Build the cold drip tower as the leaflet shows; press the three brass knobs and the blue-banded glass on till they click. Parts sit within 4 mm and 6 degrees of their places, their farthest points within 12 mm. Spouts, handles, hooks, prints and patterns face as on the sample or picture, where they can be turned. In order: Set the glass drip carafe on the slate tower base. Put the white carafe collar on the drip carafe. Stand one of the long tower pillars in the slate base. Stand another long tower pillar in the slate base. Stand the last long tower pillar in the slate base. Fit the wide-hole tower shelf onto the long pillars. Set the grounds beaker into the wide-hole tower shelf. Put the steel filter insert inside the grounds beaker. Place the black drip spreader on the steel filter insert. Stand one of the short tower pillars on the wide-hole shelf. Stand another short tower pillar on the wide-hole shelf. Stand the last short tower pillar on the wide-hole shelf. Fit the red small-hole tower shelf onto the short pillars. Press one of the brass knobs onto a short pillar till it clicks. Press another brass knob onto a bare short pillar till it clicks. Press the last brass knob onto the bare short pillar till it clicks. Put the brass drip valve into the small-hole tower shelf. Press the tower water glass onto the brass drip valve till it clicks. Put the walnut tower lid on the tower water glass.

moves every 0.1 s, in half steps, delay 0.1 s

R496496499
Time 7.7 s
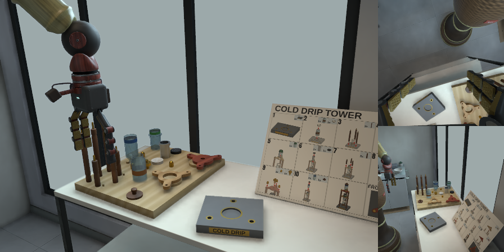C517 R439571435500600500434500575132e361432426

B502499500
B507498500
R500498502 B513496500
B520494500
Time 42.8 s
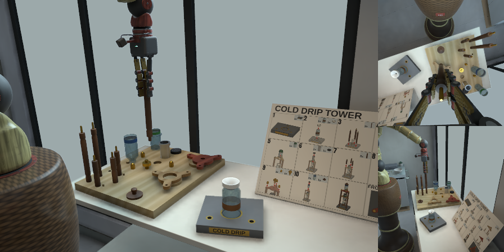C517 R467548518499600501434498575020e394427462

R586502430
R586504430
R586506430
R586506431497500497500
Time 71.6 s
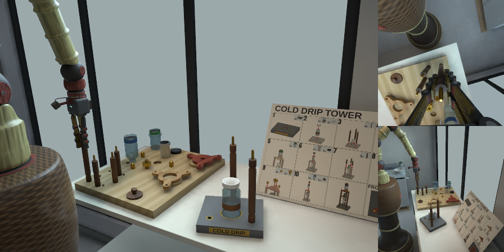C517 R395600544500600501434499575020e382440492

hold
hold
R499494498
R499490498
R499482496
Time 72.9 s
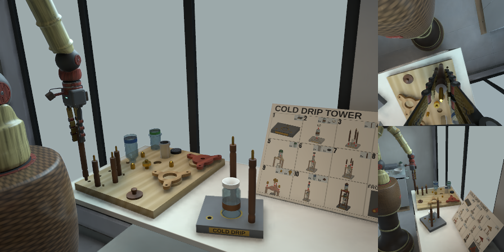C517 R398589527500600502433499575020e380431470

R561490413
R570492420
R577494425
R584494431
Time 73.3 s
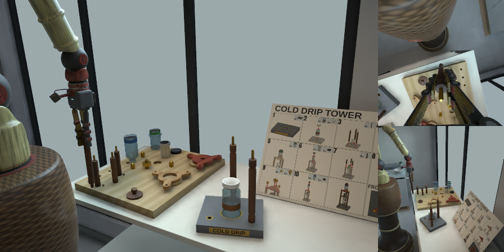C517 R412587509499600502434498575020e382429461

R589494436
R592496439
R593496443
R595496446
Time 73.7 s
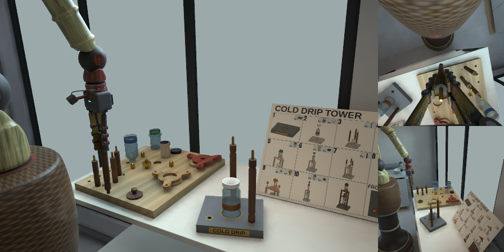C517 R431587496499600502434498575020e389430458

R598496451
R599498453
R601498455
R602498458
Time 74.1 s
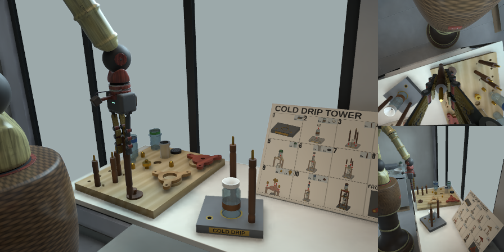C517 R452586485499600501434498575020e400432458

R603498462
R603500464
R602500466
R602500468
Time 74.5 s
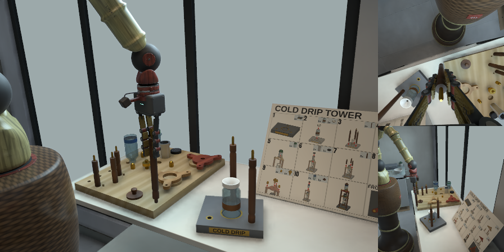C517 R474587477499600501433498575020e414436457

R603500472
R602502476
R596506477499500498500
R580510482
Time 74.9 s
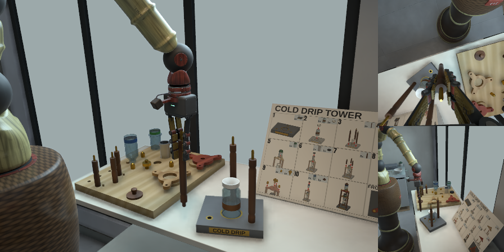C517 R496587471499600501434499575020e428443456

R563512486
R541512493
R523510497
R511506498
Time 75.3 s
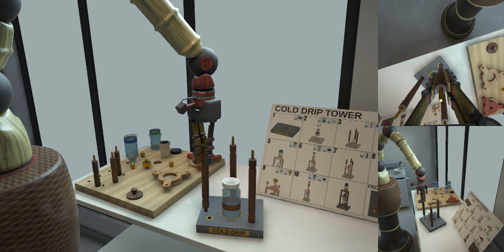C517 R509591468499600500433499575020e436448456

R502502499
hold
R498498501
hold
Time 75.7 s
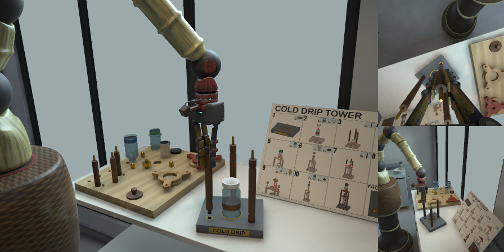C517 R510592468500600500433500575020e436448456

hold
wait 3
R494496501
R493496503
hold
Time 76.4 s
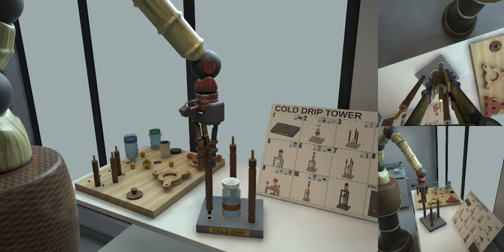C517 R510592468500600500433500575020e436448456

hold
hold
R496502499
R496508499498500500500
R496512499
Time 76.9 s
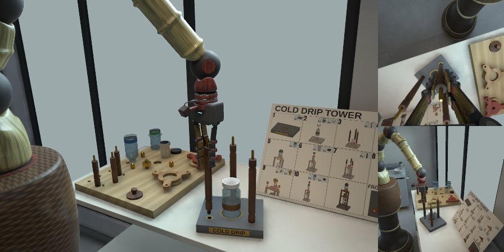C517 R510593469500600500434500575020e437449456

R498514500
R496514499
R496512499
R496512501
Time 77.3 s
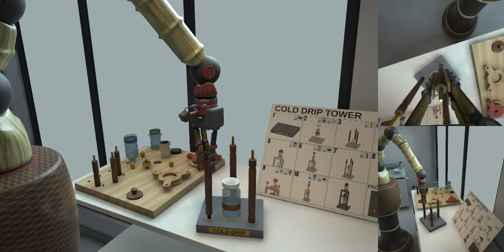C517 R510596468500600500433500575020e438451457

R496516501
R496518499
R496520499500500500500
R496518499
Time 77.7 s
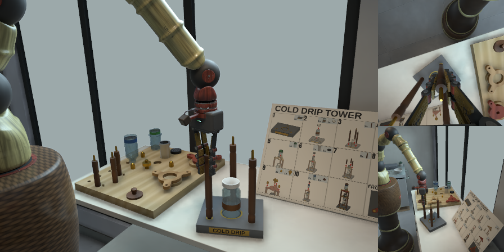C517 R510599469500600500433500575020e440452457

R496516501
hold
hold
R496504499
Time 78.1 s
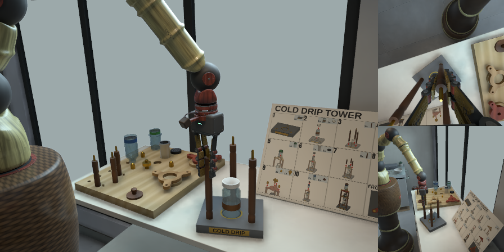C517 R510600469500600500433501575020e441453457

R496498499
R496496499
hold
hold
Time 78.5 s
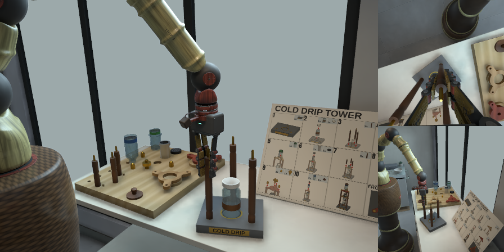C517 R510600469500600500433500575020e440453457

R494496499500500500516
hold
hold
R498496501
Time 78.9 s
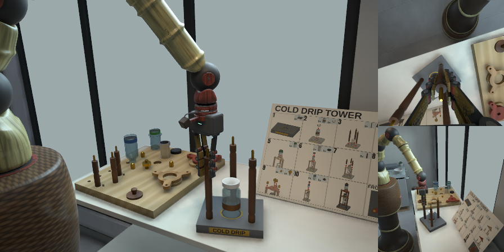C517 R509600468500600500433500575023e440452457

hold
hold
hold
R498492500
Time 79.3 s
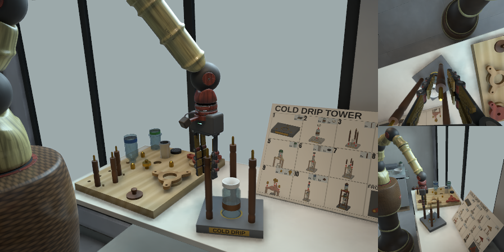C517 R510600469500600500433500575036e440452457

R496482499
R496468499
R498450500
R498432501
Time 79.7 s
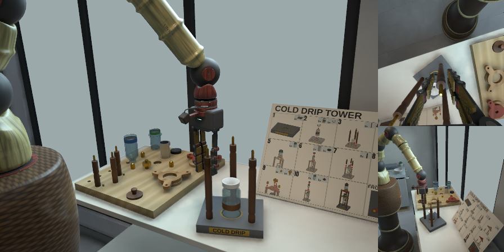C517 R510592468500600500433500575036e437449456

R493420503
R493414504500498500500
R490424510500494500512
R481442520500490500500
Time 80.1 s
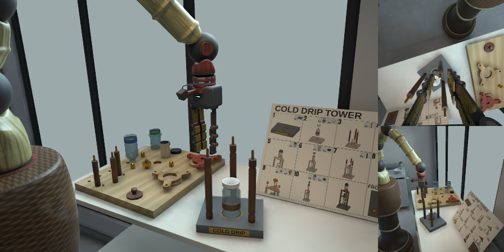C517 R508577470501600500432501573036e428441455

R472466534500486500500
R460492548500482502500
R450518558500478502500
R445534567500474500500
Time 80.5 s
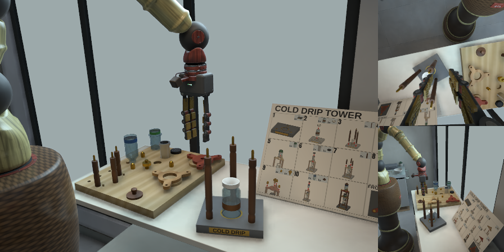C517 R501575480500600499423501563048e422439459

R443546569500472500500
R445556567502470500500
R448564566502472500500
R450568564502472500500
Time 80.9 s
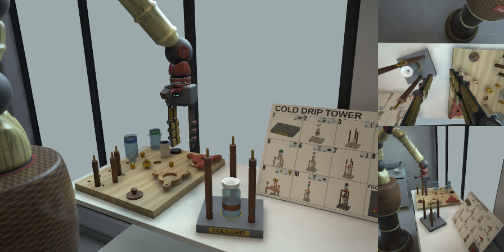C517 R490588495500600499411501545048e423442467

R453572563502472500500
R454576559502474500500
R458576556502476500500
R462578551502476500500
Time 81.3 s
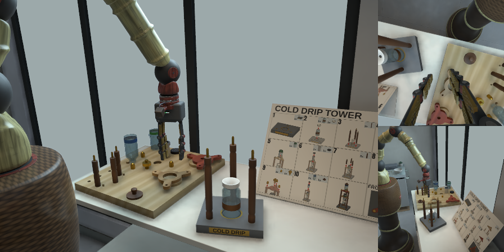C517 R479607510500600499403500524048e427450478

R469578544502478500500
R475574535502484500500
R484560525502488500500
R491544512
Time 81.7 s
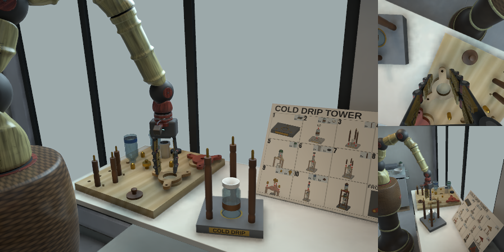C517 R475621517499600499401500513048e432460488

R495528503502496499500
R498512500
R500502498
hold
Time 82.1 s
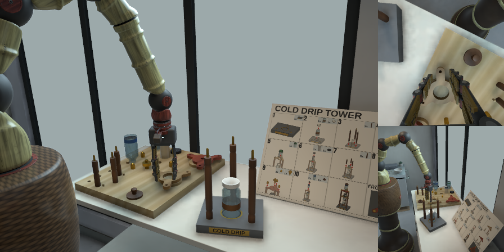C517 R474625518500600500401500512048e433463489

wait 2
R499498498
hold
R499498496
R501498496
hold
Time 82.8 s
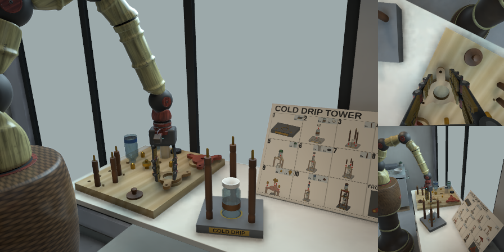C517 R474625518500600500401500512048e434463489

hold
hold
R499504498
R499514498500502500500
R499524498
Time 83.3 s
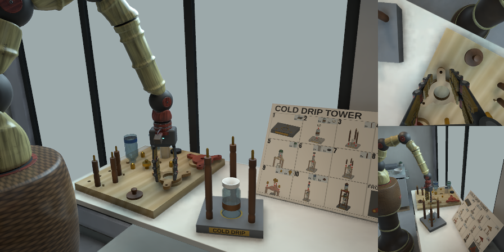C517 R474626518500600500401500512048e434465490

R499530498502500500471
R500526498502500500500
R500516498
R498506500
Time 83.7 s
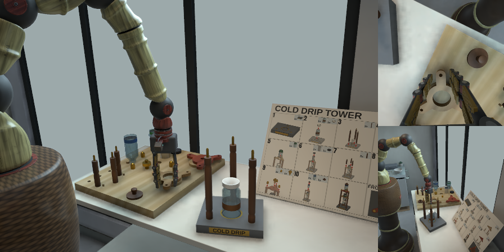C517 R475633518500600500401499512048e437469491

hold
R499496498
R500496498500500500479
hold
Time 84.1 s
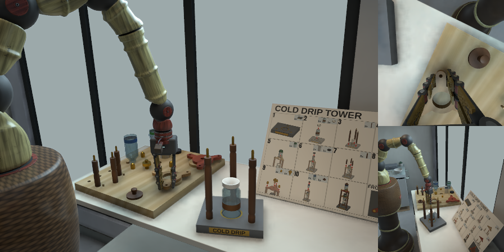C517 R474633518500600501401500512028e437469491

hold
hold
hold
hold
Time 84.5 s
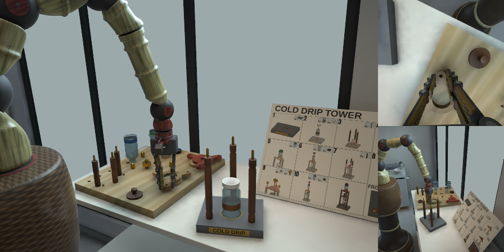C517 R475633518500600500401500513027e437470491

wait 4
R499492498
R499488498
R499476494500504500500
R500464490500508500500
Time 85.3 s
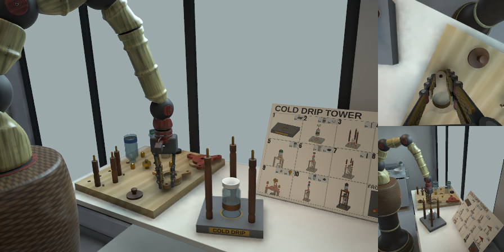C517 R475631517500600500401500514027e436468490

R503444480500512500500
R503428470500518500500
R507414461500524502500
R511408451500528502500
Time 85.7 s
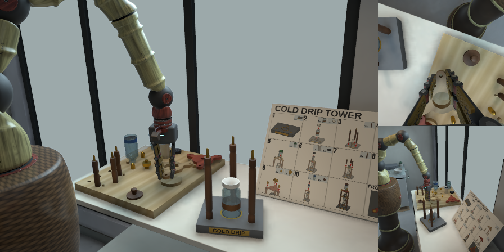C517 R475617511500600501404500527027e431457483

R518406447500532500500
R523408446498534500500
R527412445498536501500
R532416442498536501500
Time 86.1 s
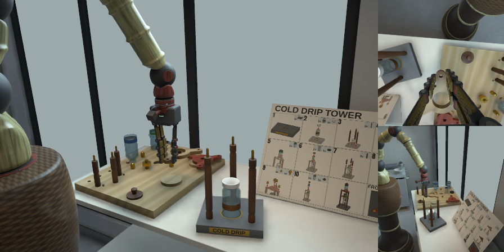C517 R480597500500600501413500550027e423445471

R536422441500536502500
R540428443500536500500
R546434445498538500500
R548440445498538500500
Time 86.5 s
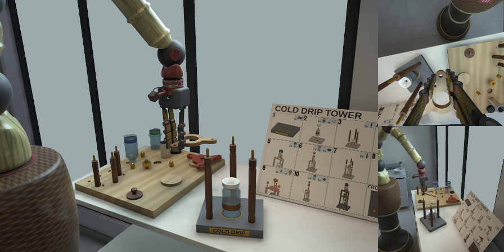C517 R489582487500600501431499572027e419438462

R551448446498536500500
R555456447498536500500
R558466452498536500500
R555476455498534500500
